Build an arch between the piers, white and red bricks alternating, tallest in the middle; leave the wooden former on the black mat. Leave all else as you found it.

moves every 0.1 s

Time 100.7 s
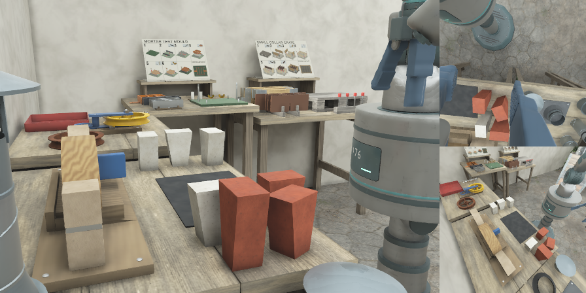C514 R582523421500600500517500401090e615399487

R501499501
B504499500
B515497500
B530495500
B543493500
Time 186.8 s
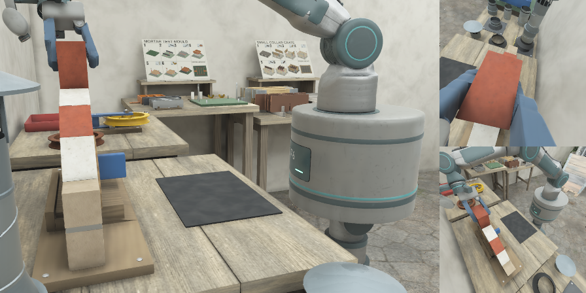C514 R418506452521577439406499467059e498444504

hold
hold
hold
hold
R502503500
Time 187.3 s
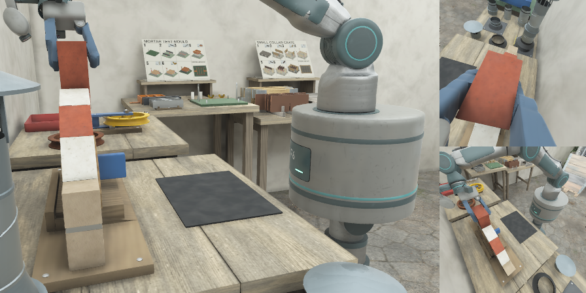C514 R418506452521577439406499467059e499443504

R501509500500501499500
R501515500
R500517501
R501518501500500499500
R502516501
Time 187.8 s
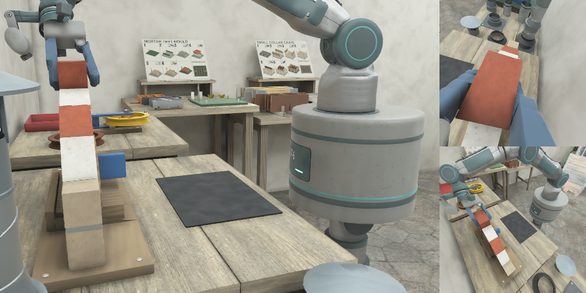C514 R418517452521576439405499468059e497446504

R503511501
R502507502
R502505501
R502504501
hold
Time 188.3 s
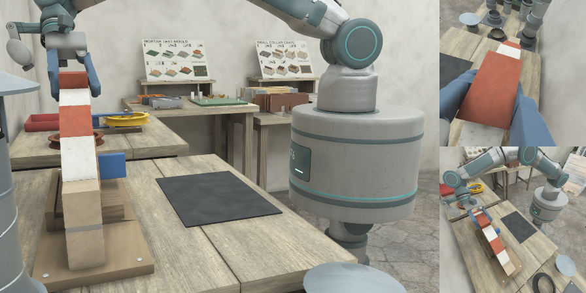C514 R418522452520576439405499467059e496448504

hold
hold
hold
hold
R502501500500500500519
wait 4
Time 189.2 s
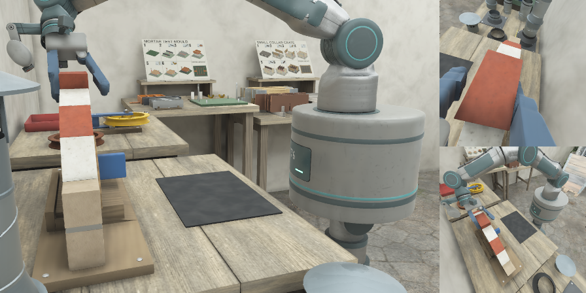C514 R418522452521576439405499467078e496448504

hold
R500496501
R498491502
R496483506
R495473511
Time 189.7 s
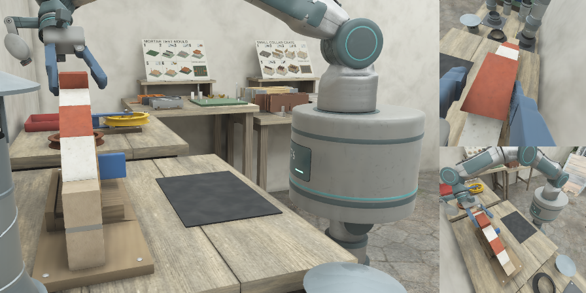C514 R416517454521576439405499467078e496449504

R495466514
R496464515
R497470512
R499480508
R500489505
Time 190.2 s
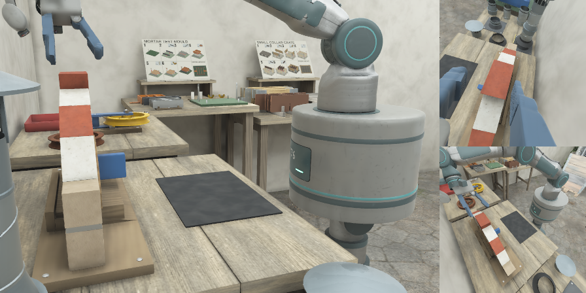C514 R414503460520576439405499467078e495448508

hold
hold
hold
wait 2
B499500500
B491500500
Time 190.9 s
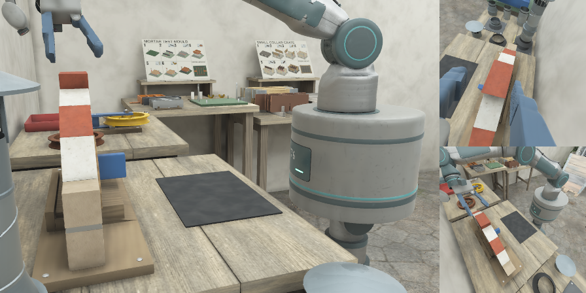C514 R414502460521576439405499467078e495449508

B478499500
B463497500
B451497500
B445497500
B445497500
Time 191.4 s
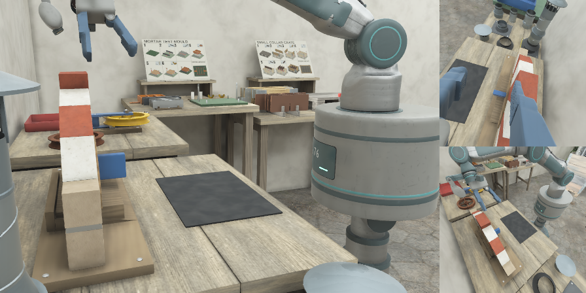C514 R435502465520576439405499467078e516448513

B451497500
B461497500
B475498500
hold
hold
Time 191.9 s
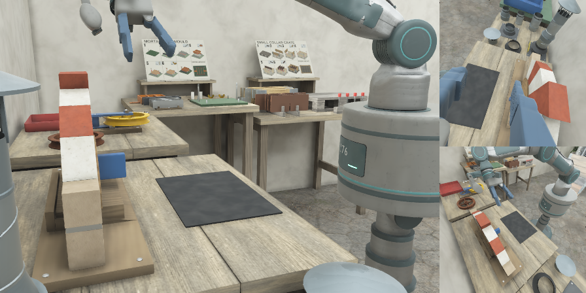C514 R452502470520576439405499468078e532450517

hold
hold
hold
hold
hold
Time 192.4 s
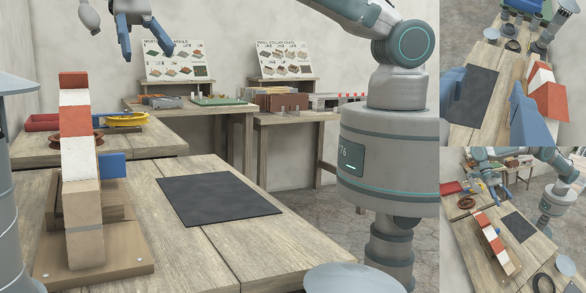C514 R451502469520576439405499467078e533449517

R502500500
R504505499501500501500
R505512498503500503500
R505518497507500509500
R505522498511499517500
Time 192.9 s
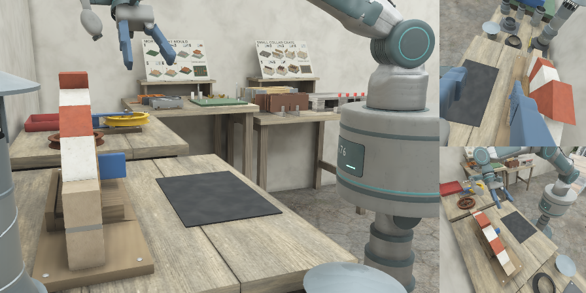C514 R452508469516580442406495467078e536443515

R507521499514496522500
R506520499516493524500
R505520499516489524500
R504520499515487523500
R504518500515486522500
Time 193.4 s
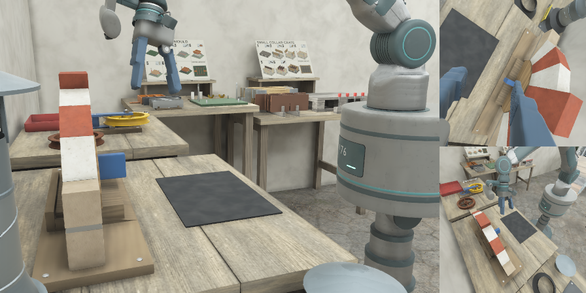C514 R454520468485593465421467448078e551425509

R504517499515484521500
R504517498514483520500
R504517498513482519472
R503517498513481519500
R503517498513480518500
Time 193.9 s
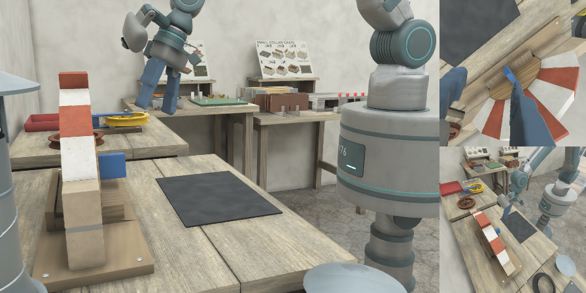C514 R456530467458589479458461418077e558420504

R502518497512479517500
R501518496512479517500
R499518496512479517500
R497518495512479516500
R495517496513480516500
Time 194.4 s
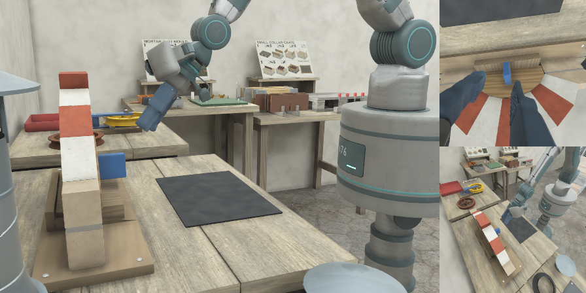C514 R455541464440577478506477403050e556423500

R492517496514481517500
R487519495512485514500
R483521493509489510500
R484517494504494506500
R488510497
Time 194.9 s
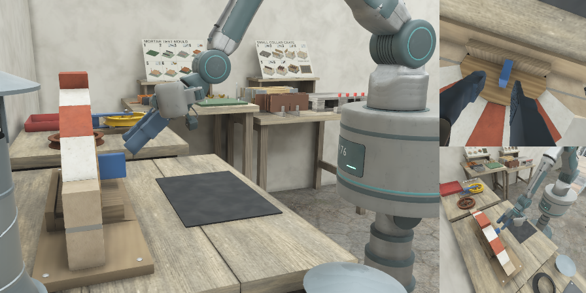C514 R447552460430567475533500406050e547433496

R495503499
hold
hold
hold
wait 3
R499499501
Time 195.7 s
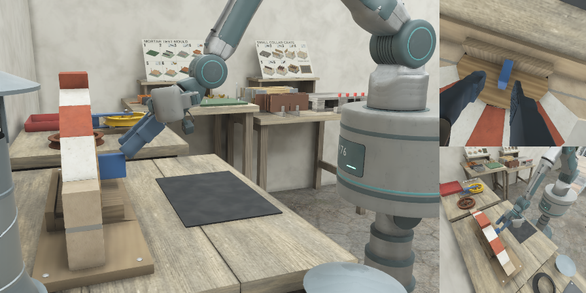C514 R446553460429566475533499406050e546435496

hold
hold
hold
R497501500
R492506499
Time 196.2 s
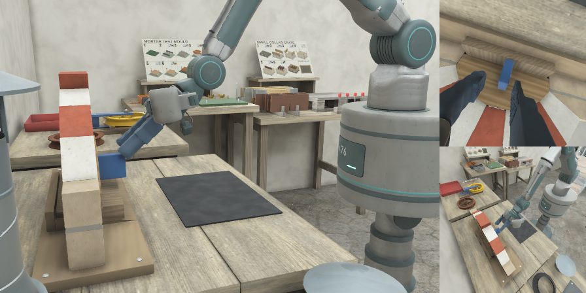C514 R444554460429566475533500406050e545436496

R485512499501500500500
R482516499
R484514500
R488509501
R493505502
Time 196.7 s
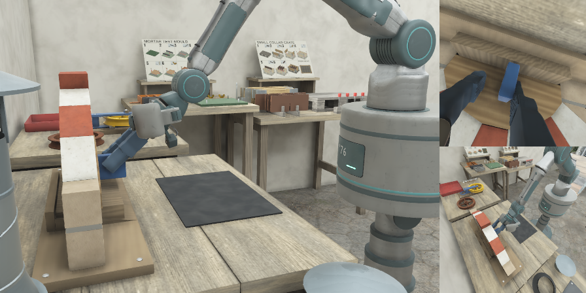C514 R436562459430567476533500406050e539445495

R496503501
R498501501
hold
hold
R500499501500500500460
R500499501500500500460
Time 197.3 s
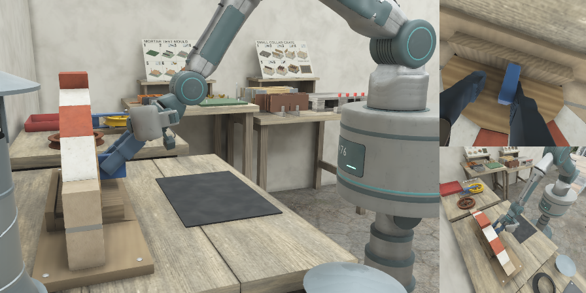C514 R435562459430567476533500406050e538447495

R501498501500500500460
R501498502500500500460
R501498502500500501478
hold
hold
hold
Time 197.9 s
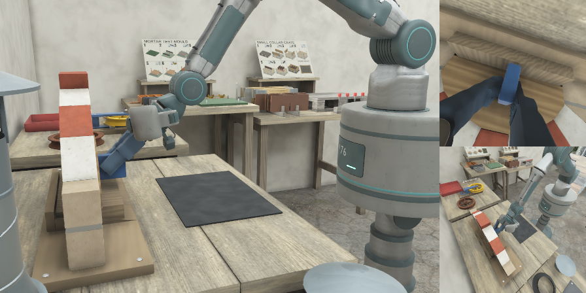C514 R435563459430567476533500406019e539447495

R506499503
R511500505
R519501508
R520501508
R518501507
